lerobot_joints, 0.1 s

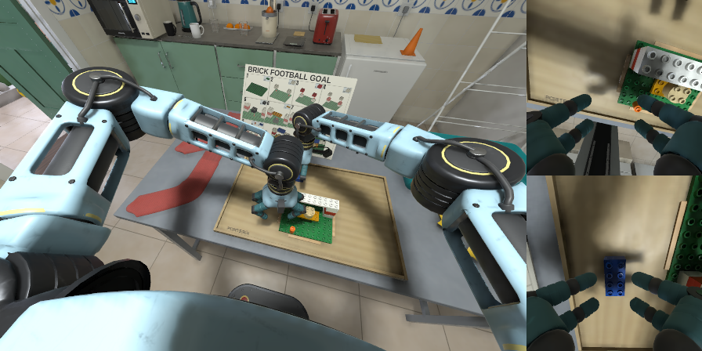R joints 91 3 -107 58 -80 76 52, 546 -1 47, 0 0 -100, -100 -4 0, 38, tips 19 -27 111, 19 27 112, -19 27 112, -19 -27 112. L joints 101 26 -106 118 -87 75 16, 353 35 85, 0 0 -100, 25 -97 0, 54, tips 19 35 118, 19 -35 118, -19 -35 118, -19 35 117. Torso joints 654. Base. Camera 127 18 547, 59 15 -79, 24 -97 0
{"right_j1.pos": 90.8, "right_j2.pos": 2.9, "right_j3.pos": -107.4, "right_j4.pos": 58.0, "right_j5.pos": -80.1, "right_j6.pos": 75.8, "right_j7.pos": 51.7, "right_grip.pos": 34, "right_thumb_x.pos": 18.6, "right_thumb_y.pos": -27.0, "right_thumb_z.pos": 111.4, "right_index_x.pos": 18.6, "right_index_y.pos": 27.3, "right_index_z.pos": 111.6, "right_middle_x.pos": -18.6, "right_middle_y.pos": 27.3, "right_middle_z.pos": 111.6, "right_ring_x.pos": -18.6, "right_ring_y.pos": -27.0, "right_ring_z.pos": 111.7, "left_j1.pos": 100.9, "left_j2.pos": 25.6, "left_j3.pos": -106.5, "left_j4.pos": 118.4, "left_j5.pos": -87.1, "left_j6.pos": 74.9, "left_j7.pos": 15.5, "left_grip.pos": 48, "left_thumb_x.pos": 18.5, "left_thumb_y.pos": 34.9, "left_thumb_z.pos": 117.9, "left_index_x.pos": 18.6, "left_index_y.pos": -34.9, "left_index_z.pos": 117.7, "left_middle_x.pos": -18.6, "left_middle_y.pos": -34.9, "left_middle_z.pos": 117.6, "left_ring_x.pos": -18.6, "left_ring_y.pos": 34.7, "left_ring_z.pos": 117.4, "t1.pos": 654.4, "forward.pos": 0.0, "left.pos": 0.0, "turn_left.pos": 0.0}

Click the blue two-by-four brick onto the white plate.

{"right_j1.pos": 88.9, "right_j2.pos": 2.4, "right_j3.pos": -108.2, "right_j4.pos": 56.9, "right_j5.pos": -80.9, "right_j6.pos": 74.2, "right_j7.pos": 51.4, "right_grip.pos": 34, "right_thumb_x.pos": 18.6, "right_thumb_y.pos": -26.8, "right_thumb_z.pos": 111.3, "right_index_x.pos": 18.6, "right_index_y.pos": 26.8, "right_index_z.pos": 110.9, "right_middle_x.pos": -18.6, "right_middle_y.pos": 26.8, "right_middle_z.pos": 110.9, "right_ring_x.pos": -18.6, "right_ring_y.pos": -26.3, "right_ring_z.pos": 111.1, "left_j1.pos": 102.5, "left_j2.pos": 31.7, "left_j3.pos": -106.3, "left_j4.pos": 118.6, "left_j5.pos": -85.5, "left_j6.pos": 76.4, "left_j7.pos": 9.4, "left_grip.pos": 48, "left_thumb_x.pos": 18.5, "left_thumb_y.pos": 34.5, "left_thumb_z.pos": 117.6, "left_index_x.pos": 18.6, "left_index_y.pos": -35.5, "left_index_z.pos": 117.9, "left_middle_x.pos": -18.6, "left_middle_y.pos": -35.0, "left_middle_z.pos": 117.3, "left_ring_x.pos": -18.6, "left_ring_y.pos": 35.0, "left_ring_z.pos": 117.3, "t1.pos": 654.4, "forward.pos": -0.1, "left.pos": -0.1, "turn_left.pos": 0.0}
